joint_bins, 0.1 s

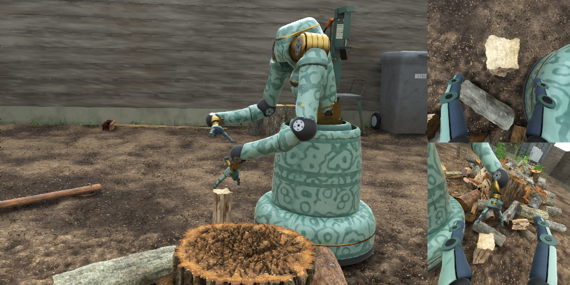R joints 25 24 -9 82 99 -89 -31, 377 -96 424, -12 96 -27, 91 22 37, 83, tips 0 -50 96, 0 49 97. L joints 26 22 -42 79 50 -44 36, 366 38 265, 16 -53 -83, -96 -29 0, 83, tips 0 50 96, 0 -49 97. Torso joints 20. Camera 570 1482 727, -10 -97 -20, -100 10 2

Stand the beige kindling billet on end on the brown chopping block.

128 128 128 128 128 128 128 255 128 128 128 128 128 128 129 120 126 116 125 136 125 255 128 128 128 128 128 128 128
